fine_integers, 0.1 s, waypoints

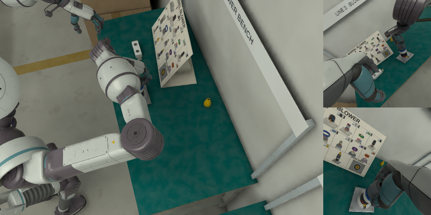R 700 -85 163, 0 -1 -100, 75 -66 1, 51, tips 21 21 153, 30 92 155, 6 92 155. L 656 219 274, -1 0 -100, -80 60 0, 69, tips 22 -13 154, 30 -103 155, 6 -103 155. Base. Camera 330 -762 1340, 28 36 -89, 78 -63 -2
70004,-8522,16285,28479,12940,-48,5125,2119,2065,15271,3032,9225,15496,563,9235,15472,65578,21902,27413,13978,-28057,-22,6925,2167,-1311,15372,2999,-10271,15485,550,-10282,15471,0,0,0

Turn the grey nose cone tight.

69973,-8406,16291,25939,17531,-11,6188,2111,1694,15300,3032,9892,15446,563,10011,15422,65572,21904,27415,13978,-28058,-22,6961,2178,-1287,15371,2995,-10290,15485,554,-10295,15471,-27,-34,-1
